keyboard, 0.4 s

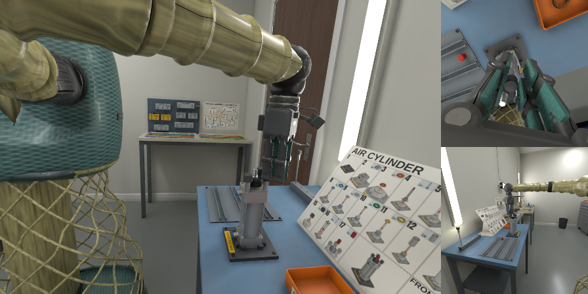R 137 155 447, 0 100 0, -52 0 -85, 20. Base. Camera 376, 1 22 97, 100 -6 0

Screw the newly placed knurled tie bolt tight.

> a11 r1 s8 e44 x8
